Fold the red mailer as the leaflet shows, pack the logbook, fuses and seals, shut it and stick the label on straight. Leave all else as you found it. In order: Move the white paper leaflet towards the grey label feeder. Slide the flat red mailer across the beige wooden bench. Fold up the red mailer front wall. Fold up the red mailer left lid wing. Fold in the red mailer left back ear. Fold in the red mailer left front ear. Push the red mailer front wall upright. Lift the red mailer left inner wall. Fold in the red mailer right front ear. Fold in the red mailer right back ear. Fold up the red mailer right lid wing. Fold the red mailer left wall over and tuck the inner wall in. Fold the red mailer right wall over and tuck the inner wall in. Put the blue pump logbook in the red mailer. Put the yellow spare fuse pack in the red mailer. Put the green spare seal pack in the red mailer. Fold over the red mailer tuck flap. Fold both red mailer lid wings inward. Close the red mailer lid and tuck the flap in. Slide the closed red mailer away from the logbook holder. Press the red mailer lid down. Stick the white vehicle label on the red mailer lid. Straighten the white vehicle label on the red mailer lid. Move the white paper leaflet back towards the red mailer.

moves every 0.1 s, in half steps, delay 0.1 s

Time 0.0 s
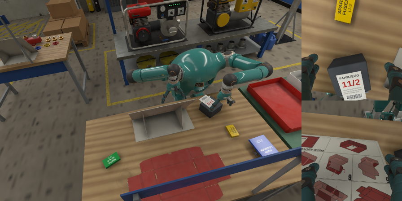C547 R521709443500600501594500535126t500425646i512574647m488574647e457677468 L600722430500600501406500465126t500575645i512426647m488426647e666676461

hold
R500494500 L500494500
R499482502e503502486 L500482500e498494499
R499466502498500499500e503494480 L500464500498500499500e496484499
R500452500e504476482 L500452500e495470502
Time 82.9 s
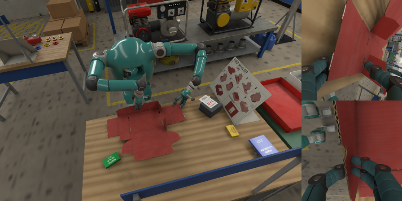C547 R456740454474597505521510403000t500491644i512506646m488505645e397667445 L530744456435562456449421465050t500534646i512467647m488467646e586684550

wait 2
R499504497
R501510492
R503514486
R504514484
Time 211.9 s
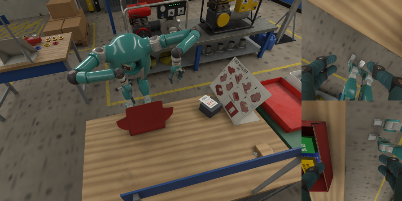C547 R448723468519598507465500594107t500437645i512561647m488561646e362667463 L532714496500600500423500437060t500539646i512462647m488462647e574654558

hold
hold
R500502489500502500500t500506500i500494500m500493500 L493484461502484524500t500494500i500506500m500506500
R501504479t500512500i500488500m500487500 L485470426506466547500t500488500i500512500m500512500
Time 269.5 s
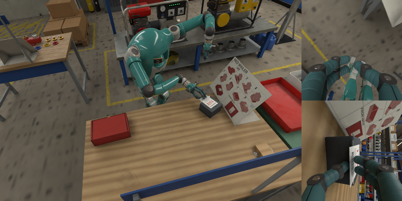C547 R582738468568528432520404481005t500488646i512510647m488511647e480711466 L604714563501600500460500408008t500513645i512489647m488488647e614658637

R500500500t500505500i500494500m500494500
Rt500505500i500498500m500494500
Rt500504498i500496498m500497498
Rt500509495i500491495m500493496
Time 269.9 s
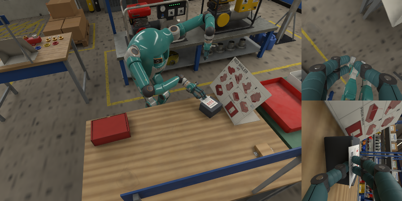C547 R582738468568528433520404481000t500492646i512508648m488507648e480711466 L604714563501600500460500408008t500513645i512489647m488488647e614658637

R499492502t500514491i500487493m500489493
R498474506m500489494
R495460507t500514493i500486494m500489495
R497454503t500513494e503474491
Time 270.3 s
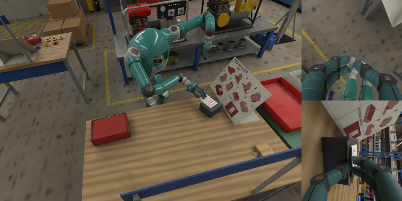C547 R582734469569528433520404481000t500494644i512506646m488506646e480710465 L604714563501600500460500408008t500513645i512489647m488488647e614658637

R501452496e504470489
R504446495m500488495e503470491
R501442498e505470491
R499436502e505466491
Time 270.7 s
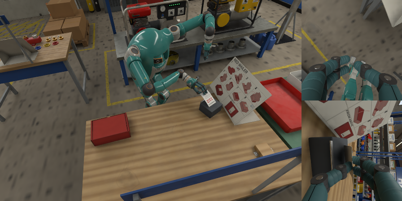C547 R582724468569528433520404481000t500494644i512506647m488506646e481704463 L604714563501600500460500408008t500513645i512489647m488488647e614658637

R499434502e507464492
R500422500e507458492
R499440502e507468494
R499470502
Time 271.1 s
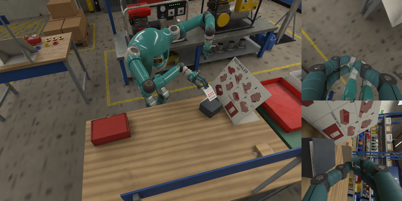C547 R582708468569527433520404481000t500494644i512506647m488506646e482696462 L604714563501600500460500408008t500513645i512489647m488488647e614658637

hold
R501500498501500498500
hold
hold
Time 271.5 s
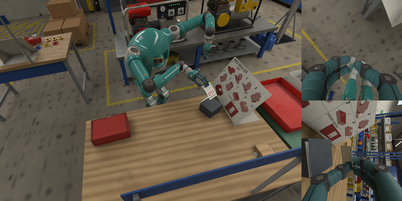C547 R582707468569527433519404481000t500494644i512506647m488506646e483695461 L604714563501600500460500408008t500513645i512489647m488488647e614658637

hold
hold
B500498497
B499494493
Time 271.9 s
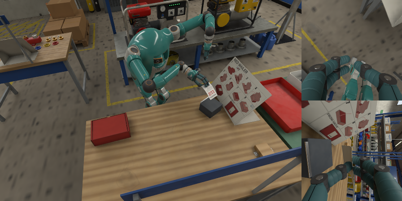C547 R582707468569527433519404481000t500494644i512506647m488506646e482695461 L604714563501600500460500408008t500513645i512489647m488488647e614658637

B498490487
B498486482
B498482477
B497479473
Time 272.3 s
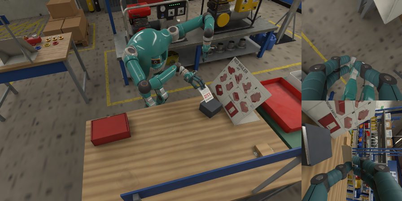C547 R572707462566527430518404480000t500494644i512506647m488506646e475695459 L599714555501600500456500410008t500513645i512489647m488488647e612658630

B496476468
B495473463
B495470460
B494467457
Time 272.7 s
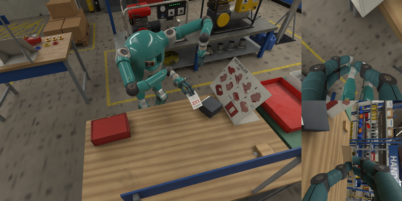C547 R550707447558527423516404478000t500494644i512506647m488506646e454695455 L585714538500600500447500415008t500513645i512489647m488488647e607658612

B494466455
B494464453
B493463451
B493462450
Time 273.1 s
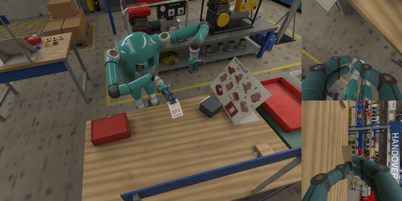C547 R517707432547527416513404476000t500494644i512506647m488506646e423695453 L564714516500600500436500423008t500513645i512489647m488488647e596658588

B493462449
B493461449
B493462449
B494463450
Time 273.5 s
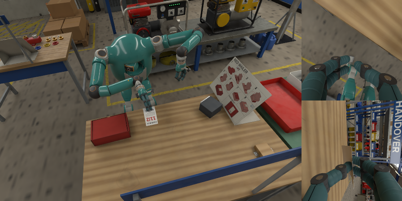C547 R473707419532527409509404474000t500494644i512506647m488506646e381695456 L534714494501600500424500435008t500513645i512489647m488488647e576658556

B494464452
B494466455
B494468459
B495471461
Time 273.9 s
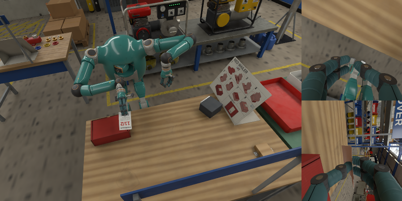C547 R441707414521527406506404473000t500494644i512506647m488506646e357695462 L511714481501600500416500445008t500513645i512489647m488488647e562658540

B496474465
B496476469
B497479473
B497483478
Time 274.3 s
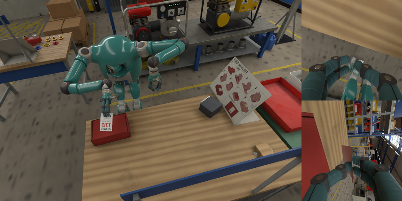C547 R414707414511527404503404473000t500494644i512506647m488506646e334695470 L490714473500600500411500454008t500513645i512489647m488488647e546658526

B498488483
B499491488
B500495493
hold
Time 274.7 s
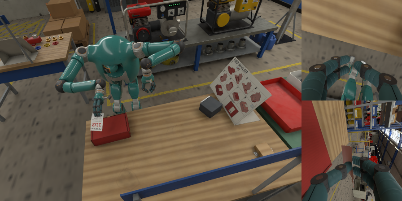C547 R401707415507527404502404473000t500494644i512506647m488506646e323695475 L481714470500600499409500458008t500513645i512489647m488488647e538658519

hold
hold
hold
hold
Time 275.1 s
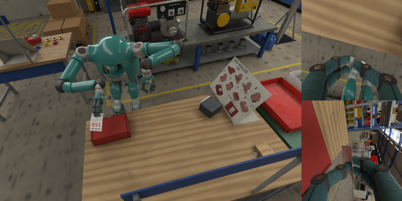C547 R401707414507527404502404473000t500494644i512506647m488506646e322695475 L481714470500600499409500458008t500513645i512489647m488488647e537658519

R501506503500496500500 L476500468495502509500
R504512508500490500500 L453502438492504516500
R502516507501488498500 L443504423490506520500
R502516505499488497500 L443504423488506521500
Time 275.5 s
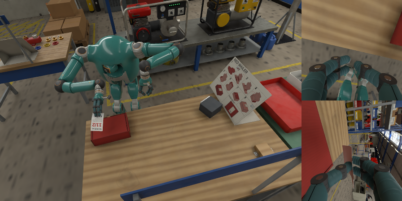C547 R402708416511527404503404473000t500494644i512506647m488506646e321695476 L474714462493600496409492460008t500513645i512489647m488488647e535660514

R504514508499486497500 L442502425488506521500
R504514508500486500500 L442502425488506521500
R504514506500488500500 L443502423488506521500
R504516506500488500500 L443504423489504519500e469516457
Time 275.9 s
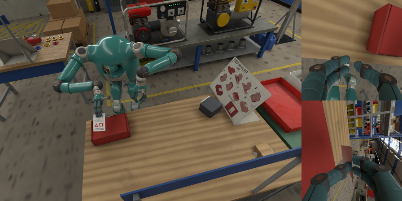C547 R403711417520527406504404474000t500494644i512506647m488506646e316697478 L461715445477597488410474466008t500513645i512489647m488488647e530665503

R502516507501488498500 L444504426489504519500e468520458
R504514508499488497500 L444502426486506520500e468524460
R504516508499488497500 L443504423486506520500
R504514508500488500500t500512494i500487493m500488494 L445502424488506521500
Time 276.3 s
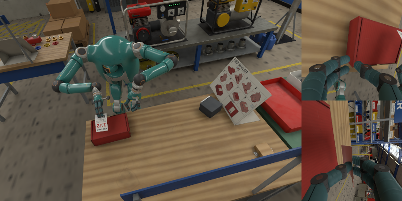C547 R404715419530526408505403474000t500494644i512506647m488506646e311699481 L447716426461590481414457473008t500513645i512489647m488488647e521671492

R502514507500486500500 L444504426488506521500
R502514505499488497500 L447504431489504519500
R501510503501492498500e490496505 L467504456
L488502485497500503500
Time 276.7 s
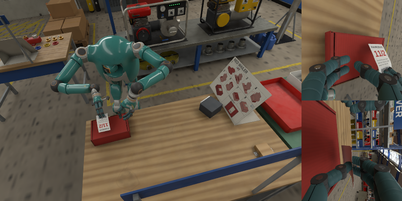C547 R404718420537525411506403475000t500494644i512505646m488506646e308700483 L437717413449583477419445479008t500513645i512489647m488488647e514676485

hold
R501500503
hold
L500500500
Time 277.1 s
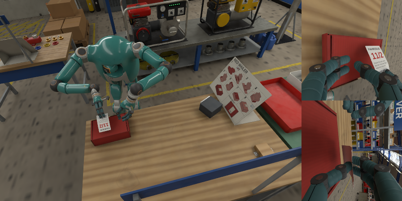C547 R405718421538526411506403475000t500494644i512505646m488506646e308699482 L436717413449583476419445479008t500513645i512489647m488488647e512677484

R501508498
R504520495
R506528496
R505530498504500501500
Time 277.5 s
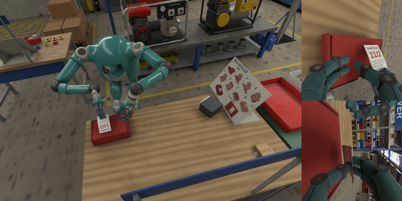C547 R405721420538526411506404474000t500494644i512505646m488506646e309701483 L436717413449583476419445479008t500513645i512489647m488488647e513677484

R503528503509500503500 L474502495
R499526508516500504500 L430506487
R497522509519500505500e500480494 L396510481500502500500
R495518507521500506500e501472492 L389512478
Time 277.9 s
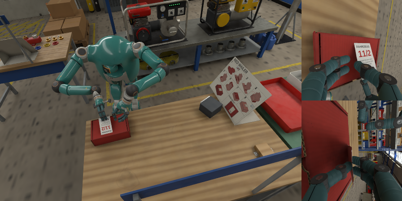C547 R406726421537534414508406467000t500494644i512505646m488506646e309702483 L427718411449583476419445479008t500513645i512489647m488488647e508677481

R499514504523500506500 L401512480
R499514502524500505500 L423512484499500502500
R500512500524500505500 L448522489
R500512500523500506500 L474532495
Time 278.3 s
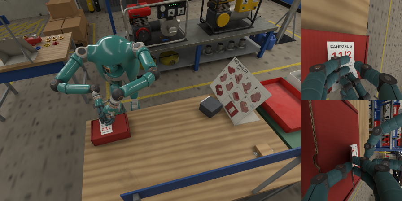C547 R405730422535550421512413451000t500494644i512505646m488506646e310696481 L407720407449583477419444480008t500513645i512489647m488488647e491679473

R502508501518500504500 L492540499
R502504501 L500542500
L500534500
L500516500
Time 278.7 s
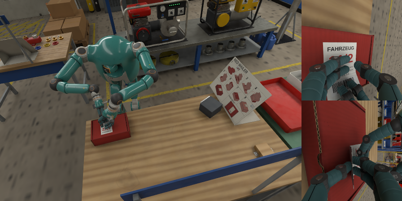C547 R405732422534558426515419443000t500494644i512505646m488506646e311693479 L405729406449583477420444480008t500513645i512489647m488488647e488683473

hold
hold
hold
hold
R500498500t500509496i500490496m500491496 Lm500499500
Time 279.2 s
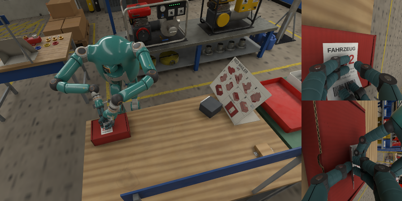C547 R405732422534558426515419443000t500494644i512505646m488506646e311693479 L405730406448582477420444480008t500513645i512489647m488488647e488684473

R500496500t500503499i500497499m500497499
Rt500499500i500501500m500501500
Rt500498500i500502500m500502500 Lm500499500
Rt500497500i500503500m500503500
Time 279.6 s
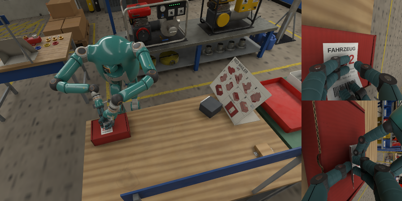C547 R405731422534558426515419443000t500492645i512507647m488507647e311693479 L405730406448582477420444480008t500513645i512489647m488489646e488684473

Rt500496500i500504500m500504500
Rt500492500i500508500m500507500
Rt500491500
Rt500492500 L500502500
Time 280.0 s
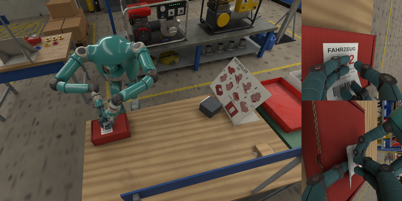C547 R405731422534558426515419443012t500485645i512513647m488513646e311693479 L405730406448582477420444480008t500513645i512489647m488488646e488684473

Rt500494501 L500508500
Rt500495501m500501500 L500514500
L500516500
L500518500
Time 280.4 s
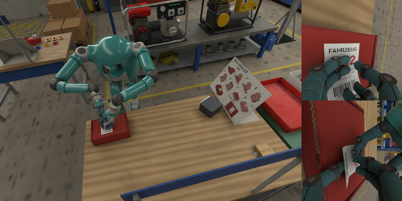C547 R405731422534558426515419443018t500481645i512515647m488515646e311693479 L406731406448582476420444480006t500513645i512489646m488491645e489684473

Rt500498500 L498520499m500495502
Rt500499500 L498522499i500497501m500494503
L496524500i500495502m500492504
L496526500i500494502m500490505
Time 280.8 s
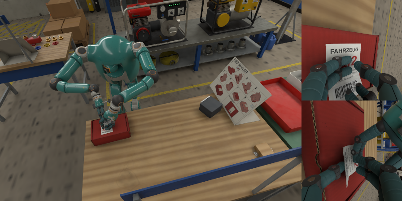C547 R405731422534558426515419443018t500481645i512515647m488515646e311693479 L406732406448582476420444480003t500513645i512492645m488494644e489685473

Rt500500501 Lm500488505
R500504500 Li500492503m500486506
Li500491503m500484506
Li500490504m500483507
Rt500499500 L496526500i500489504m500482507
R500498500 L496528500i500489504m500480507
R499496504t500499500 L496530500i500488504m500479507
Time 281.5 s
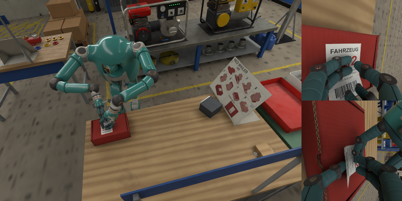C547 R405731423534558426515419443016t500482646i512515647m488515646e311693479 L406732406448582476420444480003t500513645i512492645m488494644e489685473

R497496509 Li500487504m500478507
R496498516 Lm500477507
R496498522t500501499 Li500486505m500476507
R493496531e490492505 Li500485505m500474507
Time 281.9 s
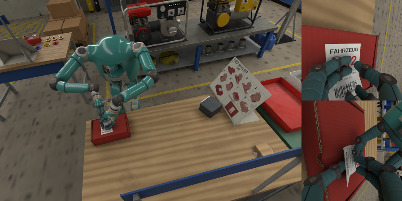C547 R405731424534558426515419443017t500481646i512515647m488515646e311693480 L406732407448582477420443480003t500513645i512491645m488494644e489685473

R490494543t500501498e485490505 Lm500473507
R485488548t500502498 Li500484505m500472507
R472480541 Li500483506m500471508
R453470519t500501500 Lm500470508
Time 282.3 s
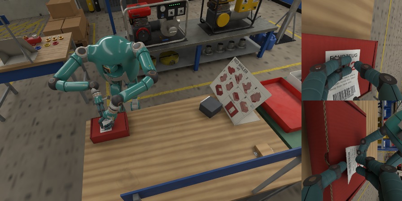C547 R402730431534558426515419443016t500482645i512515647m488515646e307692481 L404731407447582476420443481004t500513645i512491645m488493644e488685473

R435468508 L508534496i500483505m500469507
R421460505e429450548 Li500483505m500469507
R415456505e425440560 Li500482505m500468507
R430464504
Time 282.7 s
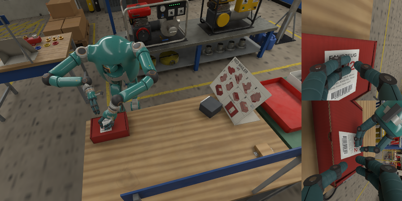C547 R389722435534558426515419443015t500483645i512515647m488515646e295685489 L404731407447581476420443481005t500513645i512490646m488492646e488685473

R464484499 Lm500467506
Li500482504m500467506
Lm500466506
Lm500465506
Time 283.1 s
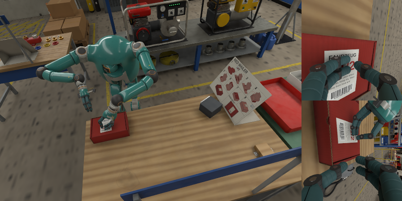C547 R380718436534558426515419443015t500483645i512515647m488515646e287679496 L404731407447581476421442481006t500513645i512489647m488491646e488685473

Li500482504
Li500482504m500465506
R501502492 Li500482504m500464505
L511536498
R502502494 Lm500463505
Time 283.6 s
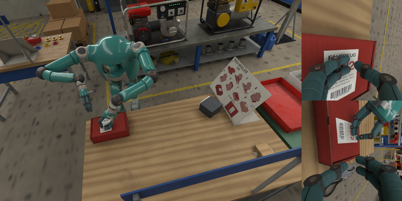C547 R380718436534558426515419443015t500483645i512515647m488515646e287679496 L404731407447581476421442481007t500513645i512488647m488490646e488685473

hold
hold
hold
Rt500491500i500509500m500509500 L507512498501500496500m500463505
Rt500483500i500517500m500517500 L500490500501500498500i500484504
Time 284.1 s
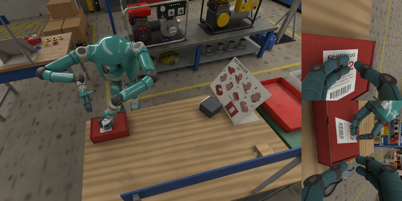C547 R380718435534558426515419443015t500483645i512515647m488515646e287679496 L404731407447581476421442481008t500513645i512487647m488489646e488685473

Rt500477500i500524500m500524500 L500480500500500500500
R501500498t500481500i500520500m500520500 L502482507i500496501m500475503
L497488537i500511497m500485501
L491494571i500514496m500495501
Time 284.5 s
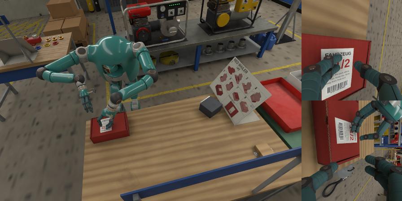C547 R380718435534558426515419443059t500461645i512537647m488537647e287679496 L404726407447581476421442480027t500513645i512472651m488466651e489683473

L488502579i500512497m500504500
L487506563i500507498m500515499
L491516535m500523496
L498522512m500521495
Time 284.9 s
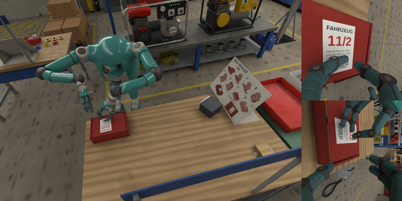C547 R380717435534558426515419443069t500456645i512543647m488542647e287679496 L401725421447581476420443481020t500513645i512486647m488466652e495681475

L500524500m500514496
L498522499m500507498
L500514500
L500504500
